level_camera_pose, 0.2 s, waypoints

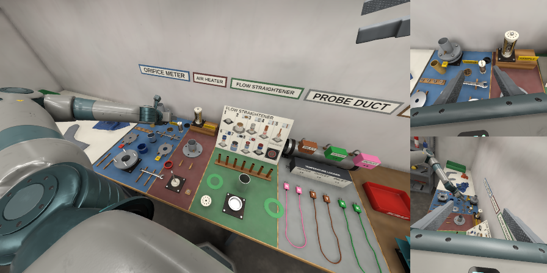R 322 30 354, -73 37 58, 54 -23 81, 128. L -225 520 671, 9 64 76, 99 0 -12, 75. Base. Camera 768, 0 71 70, 100 0 0
R581507339427537558554477581128 L444630418509564576599500488075 B500500500

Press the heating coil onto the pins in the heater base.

R581507338427537558553477581128 L446643428504567574600500494073
